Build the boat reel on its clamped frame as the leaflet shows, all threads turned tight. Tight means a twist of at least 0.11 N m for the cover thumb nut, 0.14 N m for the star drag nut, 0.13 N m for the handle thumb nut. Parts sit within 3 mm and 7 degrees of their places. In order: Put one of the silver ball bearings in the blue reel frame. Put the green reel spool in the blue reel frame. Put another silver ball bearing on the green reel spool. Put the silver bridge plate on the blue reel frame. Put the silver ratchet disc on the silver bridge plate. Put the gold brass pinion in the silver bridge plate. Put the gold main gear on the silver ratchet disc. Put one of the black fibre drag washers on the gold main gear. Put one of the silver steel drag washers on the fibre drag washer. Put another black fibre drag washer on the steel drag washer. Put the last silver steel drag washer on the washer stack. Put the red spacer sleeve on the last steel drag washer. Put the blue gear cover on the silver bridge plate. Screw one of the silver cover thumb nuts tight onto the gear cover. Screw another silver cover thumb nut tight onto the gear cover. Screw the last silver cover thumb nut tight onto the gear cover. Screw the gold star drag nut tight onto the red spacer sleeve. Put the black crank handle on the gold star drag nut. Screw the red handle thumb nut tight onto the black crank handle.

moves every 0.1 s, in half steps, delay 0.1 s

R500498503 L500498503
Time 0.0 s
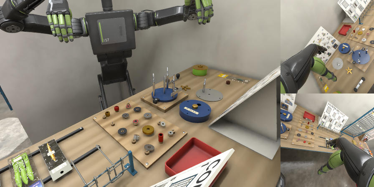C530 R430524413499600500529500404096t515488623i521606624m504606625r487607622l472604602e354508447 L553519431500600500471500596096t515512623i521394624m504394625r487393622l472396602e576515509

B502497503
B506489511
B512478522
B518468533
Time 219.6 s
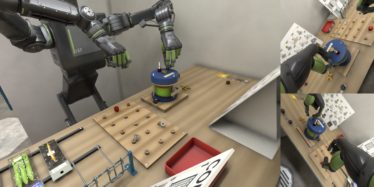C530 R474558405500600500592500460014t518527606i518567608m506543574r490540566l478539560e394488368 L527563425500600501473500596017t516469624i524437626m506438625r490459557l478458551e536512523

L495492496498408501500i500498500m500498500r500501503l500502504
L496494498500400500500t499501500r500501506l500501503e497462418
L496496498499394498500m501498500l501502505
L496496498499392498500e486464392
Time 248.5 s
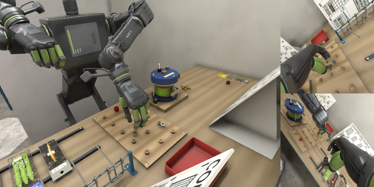C530 R430541366500600500592500460014t518527606i518567608m506543574r490540566l478539560e334509371 L489585354500600500434500575026t515473625i524433625m507433625r490460566l479461559e500512440

L499520498497482500500e488528487
L502526499499478498500e488540487
L500526500500482500500e489540488
L500524500500490500500e493534493
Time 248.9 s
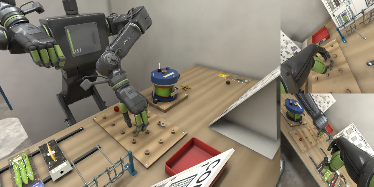C530 R430541366500600500592500460014t518527606i518567608m506543574r490540566l478539560e334509371 L490591353500600500424500565026t515473625i524433625m507433625r490460566l479461559e498517438

L501520502500496500500e496528495
L500516503e499522498
L500508503e500514500
Le500510500
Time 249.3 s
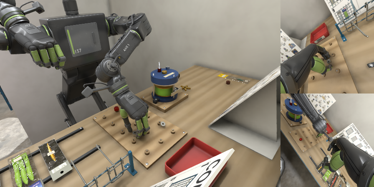C530 R430541366500600500592500460014t518527606i518567608m506543574r490540566l478539560e334510371 L489595353500600500422500563026t515473625i524433625m507433625r490460566l479461559e498523437

hold
hold
Lt500494500i500506500m500506500
Li500510500m500511500
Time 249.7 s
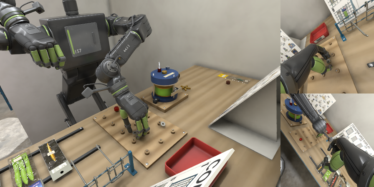C530 R430541366500600500592500460014t518527606i518567608m506543574r490540566l478539560e334510371 L489595353500600500422500563025t515473625i524433625m507433625r490460566l479461559e498524437

Li500506500m500505500
Lt500495500i500505500m500505500
Lt500495499i500503499m500502499
Lt501486495i499507497m499507497r500500498l500500498
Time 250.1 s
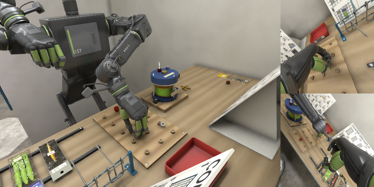C530 R430541366500600500592500460014t518527606i518567608m506543574r490540566l478539560e334510371 L489595353500600500422500563012t515468625i524441626m507441626r490460566l479461559e498524437

Lt502478491i498511496m499511495r500500497
L501492502t502478491i498511496m499511495l501500497
L500486503t502478491i497512495m499511494r500500497e501500502
L501478504m499512494r500500497l501500498e506504501
